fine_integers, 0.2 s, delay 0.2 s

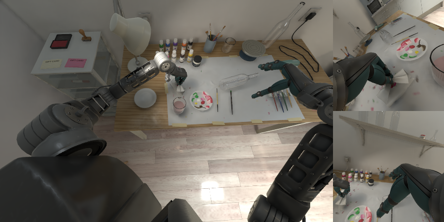R 630 8 349, 2 51 -86, 80 50 31, 96, tips 15 -12 123, 21 106 124, 4 106 125, -13 107 122. L 552 320 77, 0 0 -100, -91 42 0, 0, tips 14 -41 125, 21 -51 126, 3 -51 126, -13 -47 122. Base. Camera 197 42 699, 24 27 -93, 76 -65 0
63007,750,34863,-12808,-25248,-7035,9600,1493,-1202,12307,2112,10563,12424,394,10632,12533,-1255,10667,12163,55151,31981,7660,-16850,26493,-30,0,1374,-4060,12542,2110,-5143,12598,331,-5072,12572,-1271,-4678,12196,0,0,0

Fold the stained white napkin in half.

63005,749,34866,-12808,-25249,-7035,9600,1492,-1200,12307,2112,10562,12425,393,10631,12533,-1256,10666,12164,55253,31819,7105,-16965,26418,-27,0,1626,-5607,12038,2020,-4095,12189,394,-4630,12423,-1270,-4671,12196,10,12,-2
